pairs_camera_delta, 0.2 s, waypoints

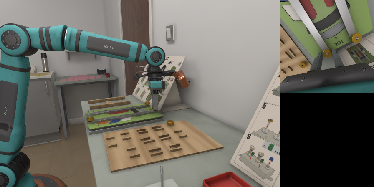R 69 56 846, 4 97 23, -5 -23 97, 32. Camera 310, -4 -97 -24

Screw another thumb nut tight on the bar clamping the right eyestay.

position x=+0 y=+0 z=+0 rotation rx=+0.4 ry=+5.7 rz=+1.3
